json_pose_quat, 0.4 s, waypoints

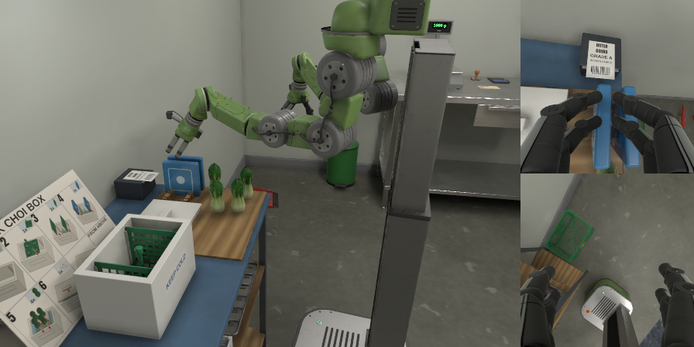R 361 -486 187, 10 -11 -99, -77 -64 -1, 126, tips 18 -74 147, 18 74 147, -18 74 147, -18 -74 147. L 695 -7 191, 58 -6 -81, 13 -98 17, 12, tips 18 14 146, 18 -14 147, -18 -14 146, -18 14 146. Base. Camera -26 1199 759, 28 -86 -44, -95 -31 -1
{"right": {"position": [0.361, -0.486, 0.187], "rotation": [0.026, 0.902, -0.425, 0.070], "gripper": 0.126, "thumb": [0.018, -0.074, 0.147], "index": [0.018, 0.074, 0.147], "middle": [-0.018, 0.074, 0.147], "ring": [-0.018, -0.074, 0.147]}, "left": {"position": [0.695, -0.007, 0.191], "rotation": [0.061, 0.949, 0.085, 0.299], "gripper": 0.012, "thumb": [0.018, 0.014, 0.146], "index": [0.018, -0.014, 0.147], "middle": [-0.018, -0.014, 0.146], "ring": [-0.018, 0.014, 0.146]}, "base": [0.000, 0.000, 0.000]}

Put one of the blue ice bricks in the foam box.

{"right": {"position": [0.361, -0.487, 0.186]}, "left": {"position": [0.695, -0.007, 0.181], "rotation": [0.058, 0.949, 0.087, 0.298], "gripper": 0.033, "thumb": [0.018, 0.025, 0.146], "index": [0.018, -0.024, 0.147], "middle": [-0.018, -0.024, 0.146], "ring": [-0.018, 0.024, 0.146]}}
